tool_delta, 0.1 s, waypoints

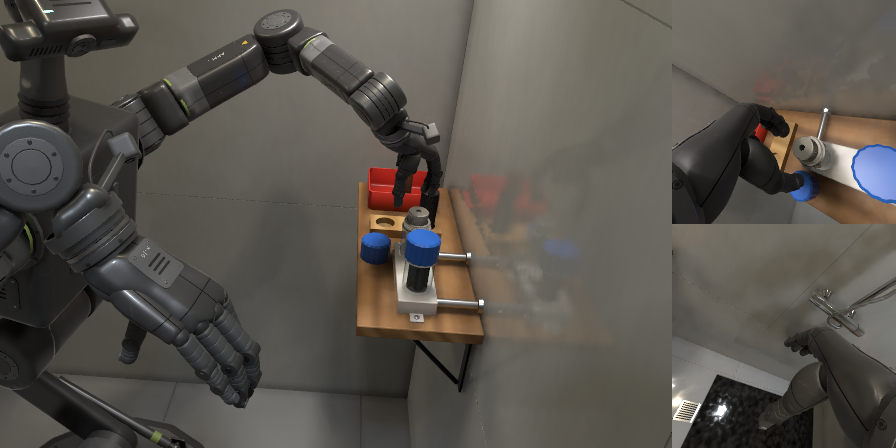R -113 413 419, 0 100 0, 98 0 -19, 96, tips 15 -12 123, 21 106 124, 4 106 125, -13 107 122, -28 104 102. L 175 527 995, 0 100 0, -75 0 -66, 66, tips 15 -7 125, 24 -87 126, 6 -87 125, -10 -41 61, -22 -40 55. Base. Camera 688, 3 52 86, 100 -6 0

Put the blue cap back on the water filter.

R500500500 L472512499500500479508t500504500i500497500m500496500r500500502l500500502 B500499500
